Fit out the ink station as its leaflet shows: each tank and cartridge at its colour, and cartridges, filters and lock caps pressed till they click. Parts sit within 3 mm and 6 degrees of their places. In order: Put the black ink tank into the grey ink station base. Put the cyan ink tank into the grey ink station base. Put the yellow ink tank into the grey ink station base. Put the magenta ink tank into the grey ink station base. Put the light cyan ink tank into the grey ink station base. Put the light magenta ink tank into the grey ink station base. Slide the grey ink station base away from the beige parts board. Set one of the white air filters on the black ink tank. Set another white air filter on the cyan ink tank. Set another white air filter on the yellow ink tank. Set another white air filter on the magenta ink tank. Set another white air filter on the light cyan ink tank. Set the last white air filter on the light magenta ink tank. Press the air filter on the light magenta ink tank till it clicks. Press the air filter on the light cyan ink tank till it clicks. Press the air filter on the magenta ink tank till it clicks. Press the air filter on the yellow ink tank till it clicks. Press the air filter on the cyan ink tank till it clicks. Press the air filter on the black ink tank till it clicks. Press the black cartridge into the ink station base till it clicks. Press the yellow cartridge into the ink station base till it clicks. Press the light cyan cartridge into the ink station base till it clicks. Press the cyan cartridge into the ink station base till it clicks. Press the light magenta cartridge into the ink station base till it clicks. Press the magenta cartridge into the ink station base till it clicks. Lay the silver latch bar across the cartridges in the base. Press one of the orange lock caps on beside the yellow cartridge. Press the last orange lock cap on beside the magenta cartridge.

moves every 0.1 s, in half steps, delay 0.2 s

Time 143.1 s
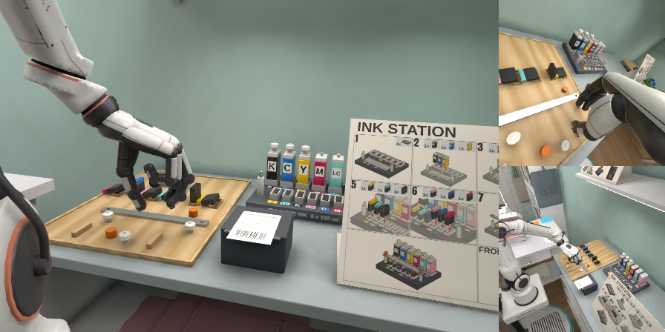C516 R447561401502600501593498535037t521537677i534596678m509596678r486557593l470555585e443441302

R464522469495510503500
R481518485497506504500
R495512494
R499504498
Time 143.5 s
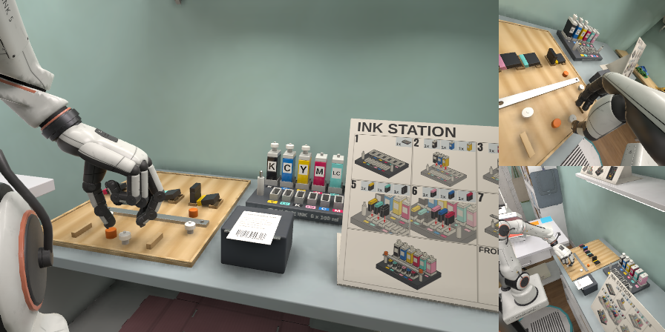C516 R438566394501600500596499527037t521537677i534596678m509596678r486557593l470555585e441441305

hold
hold
hold
hold
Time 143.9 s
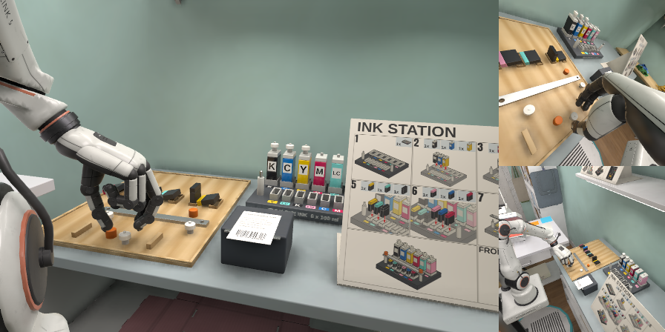C516 R438566394500600499596500527037t521537677i534596678m509596678r486557593l470555585e441441305

hold
R504500498
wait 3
R501514497t500506500i500495500m500495500
R501528497
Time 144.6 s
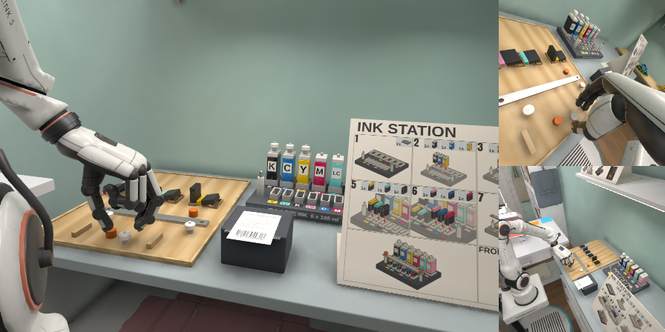C516 R438566394500600499596500527037t521537677i534596678m509596678r486557593l470555585e441441305

R501530497499500498500i500495500
R501524497t500505500i500495500m500495500
R502514499t500504500i500495500
R502504499t500504500i500494500m500495500
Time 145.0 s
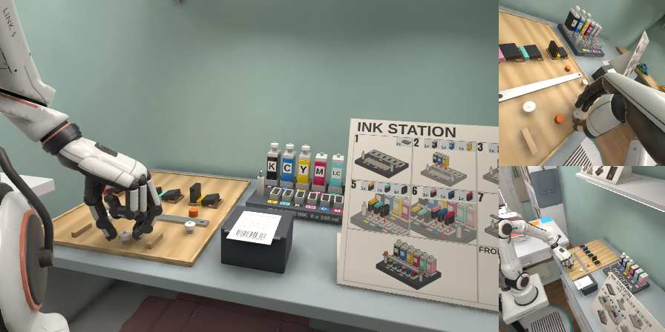C516 R438572394501600499596499527025t521544677i534590678m509590678r486557593l470555585e439442309

Rt500505500i500494500m500495500
Rt499500500i500499500m500495500
Rm500495500
R502496499t500500499m500495500
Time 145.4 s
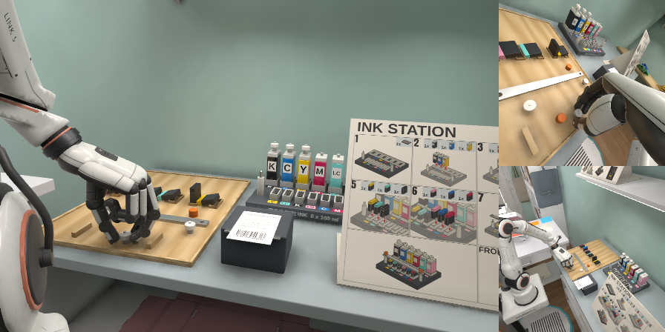C516 R438573394501600499596499527016t521547677i534585679m509584678r486557593l470555585e439442309

R506482504m500495500
R516466510500498500500m500495500
R540464525499490503500t501505499i499497499m500500499l500500499
R561470541501484502500t501508499i499496499m500500499r500500496l500501497
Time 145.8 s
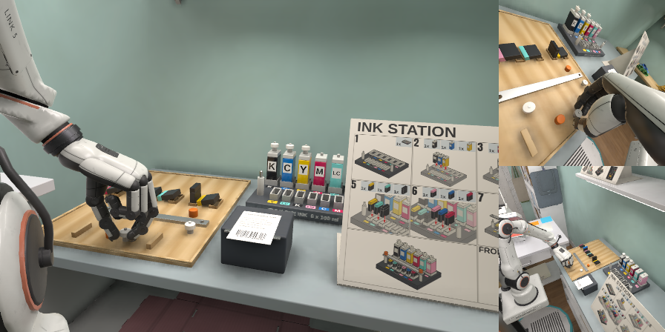C516 R439569395501600499596499527015t521546677i534586678m509578678r486557593l470555585e440442307

R578474552500480500500t501507499l501500496
R587470557502478499500m499498499r500500496l501501496
R589468556502478499500t501506498i499495498r500500496l501501496
R590466558504476498500t501507498i499494498r500501496
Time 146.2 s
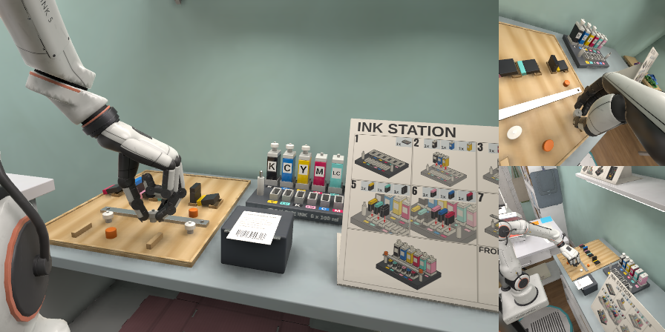C516 R455563405499600498591501541013t521548677i534586678m509579678r486557590l470556581e443441304

R590468558503478496500t501508498m500498499r500501496l500501497
R590468558503478496500t501509497i499494498m500498499r500501496l500501497
R587470557504478498500r500501496l500501497
R590466558505476497500i499493498r500501496l500501497
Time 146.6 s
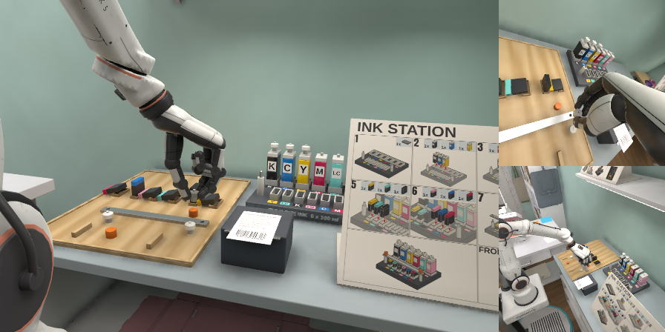C516 R474557418500600497583502556012t521549676i534585678m508578677r486558585l470558577e445442307

R593466558504476498500l500501497
R590466558504478498500m500498499r499501497
R590468558504478498500
R587468557504478498500t501508498r499502499
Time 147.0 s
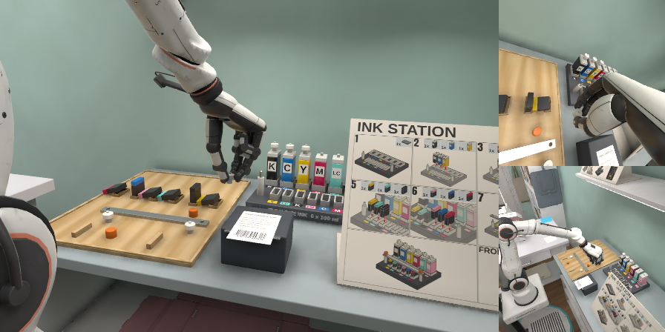C516 R493550431500600498571502570012t520549676i534585678m508578677r486559581l469559573e450443314

R589468556504478498500
R590468558504478498500
R587470557504478498500
R588468558504478498500
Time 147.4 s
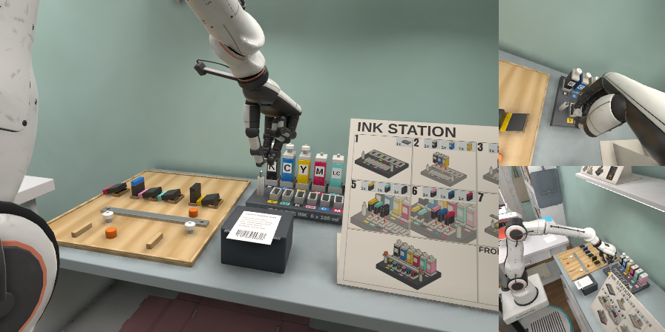C516 R512543443500600498558502581012t520549676i534585678m509578677r485560580l469559573e458447325

R590468558504478498500
R587470557504478500500
R587474557504478500500
R584480554504478500500
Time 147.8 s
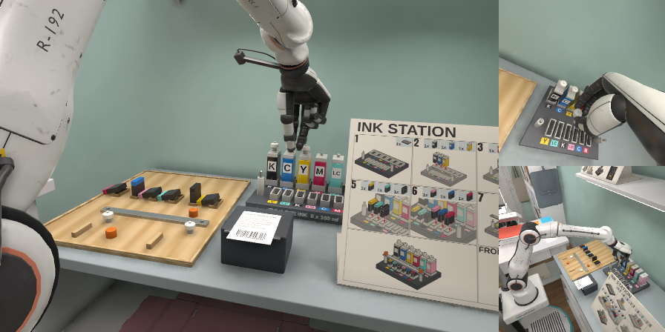C516 R532537456501600498543501590012t520549676i534585678m509578677r485561580l469559573e469455338

R571498547504482500500
R555516537504486498500
R532524524502492499500
R517520512502496499500
